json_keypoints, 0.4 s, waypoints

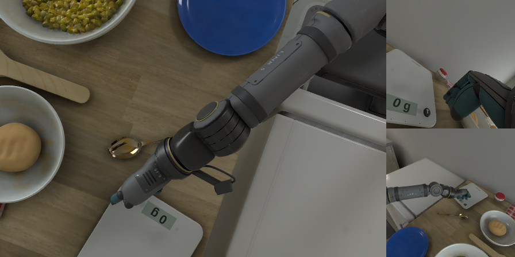R 443 572 78, 29 38 -88, 54 69 48, 0, tips 18 37 67, 15 40 104, 5 37 62. Camera 357 482 832, 3 -7 -100, -94 -35 -1
{"arm": {"points": [407.7, 527.2, 183.4, 437.2, 565.5, 73.2, 448.1, 579.3, 82.7], "thumb": [17.6, 37.2, 67.5], "index": [14.5, 39.5, 104.4], "middle": [5.1, 36.8, 62.4]}}

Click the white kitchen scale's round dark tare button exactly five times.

{"arm": {"points": [407.7, 527.5, 148.6, 437.2, 565.5, 38.2, 448.1, 579.3, 47.7], "thumb": [18.4, 37.3, 67.4], "index": [14.1, 40.5, 104.6], "middle": [5.3, 36.8, 63.3]}}
